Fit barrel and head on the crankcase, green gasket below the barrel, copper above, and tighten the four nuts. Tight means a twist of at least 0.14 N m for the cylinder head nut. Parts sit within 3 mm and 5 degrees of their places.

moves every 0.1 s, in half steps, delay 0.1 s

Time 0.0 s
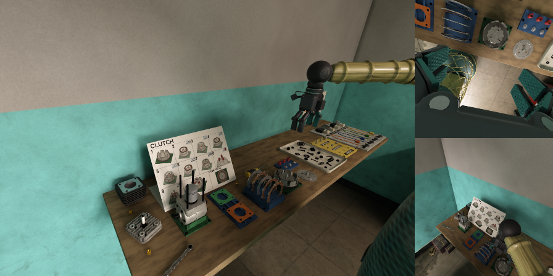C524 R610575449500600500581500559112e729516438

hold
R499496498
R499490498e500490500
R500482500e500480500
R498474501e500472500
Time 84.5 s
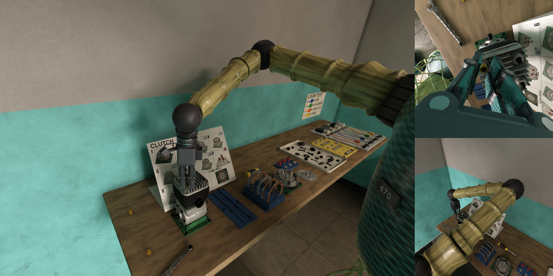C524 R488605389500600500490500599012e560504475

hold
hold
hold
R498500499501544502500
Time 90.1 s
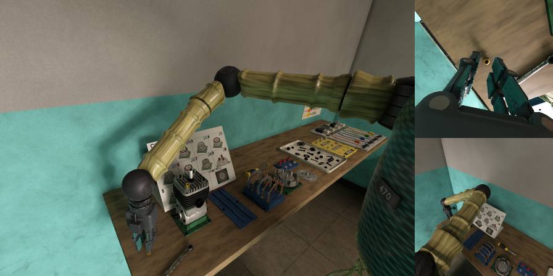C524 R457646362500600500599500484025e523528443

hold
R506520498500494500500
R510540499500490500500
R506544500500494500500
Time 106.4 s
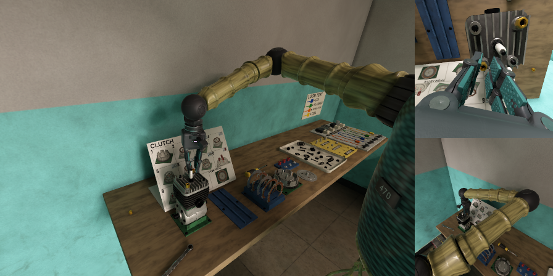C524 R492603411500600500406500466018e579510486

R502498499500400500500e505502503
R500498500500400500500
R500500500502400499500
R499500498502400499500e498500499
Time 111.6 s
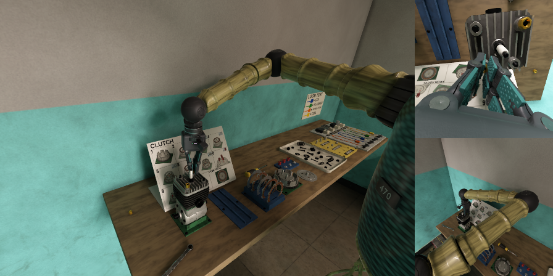C524 R492605411501600500400501495008e579511486

R498500499501586502500
R498500499501564502510
R498500499501538502500
R498498499501516502500
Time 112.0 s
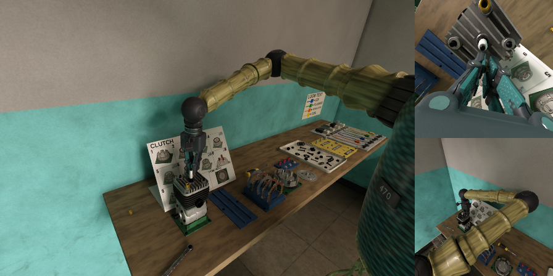C524 R492605411500600500411500546008e579512486

R499498498
hold
hold
R499498498500494500500
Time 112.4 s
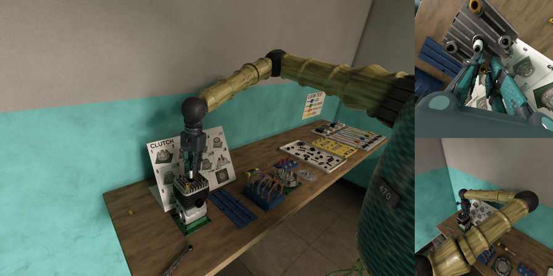C524 R492605411500600500415500552018e579512486

R499496498500458500500
R502494499500420500500e505500503
R502492499502402499500
R500492500502400499500
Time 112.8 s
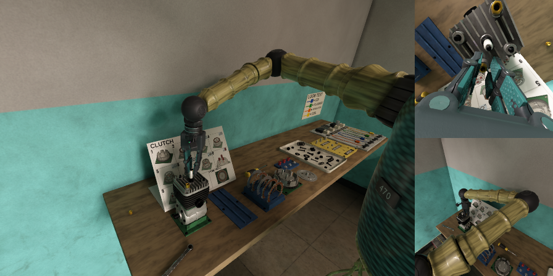C524 R492604411500600500400500504018e579511486

R499494498500400500500e502502501
R499498498500400500500
R502500499502400499500
R500498500502400499500e500500500
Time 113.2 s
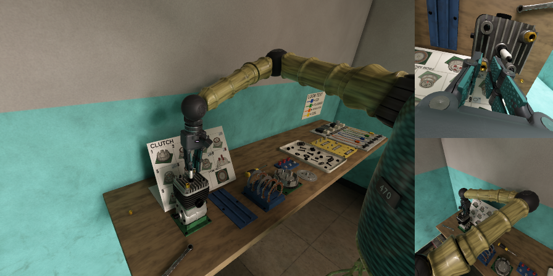C524 R492603411500600500425500433018e579511486

R499498498500400500500
R499500498500400500500
R499500498500400500500e498502499
R501500498502400499500
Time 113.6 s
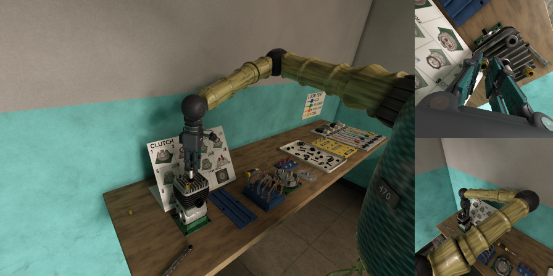C524 R492603411500600500483500401018e579511486

R502500499502400499500
R500498500500400500500e502504501
R499500498500402500500
R500500500500402500500
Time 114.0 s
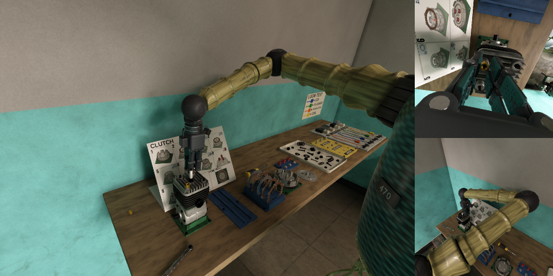C524 R492603411500600500564500423018e579511486

R500498500502400499500
R499498498502398499500e498502499
R501500498500400500500
R502500499500402500500
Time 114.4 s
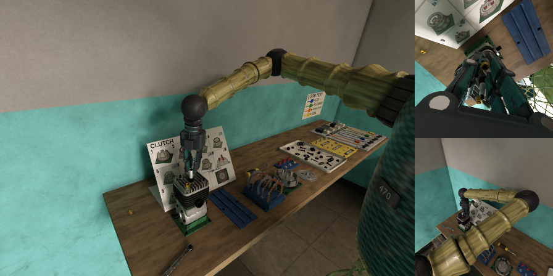C524 R492603411500600500599500489018e580511486

R500498500500400500500e500504500
R499500498502400499500
R499500498502400499500
R499498498500400500500
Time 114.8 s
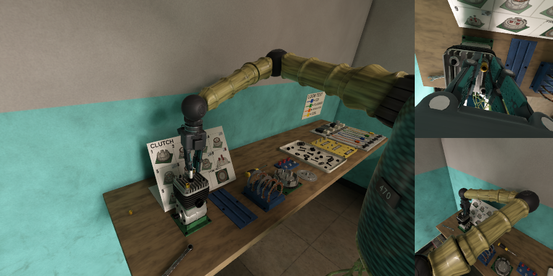C524 R492603411500600500579500561018e579511486

R499502498500400500500e500504500
R500506500502402499500
R500508500502416499500
R499506498500438500482
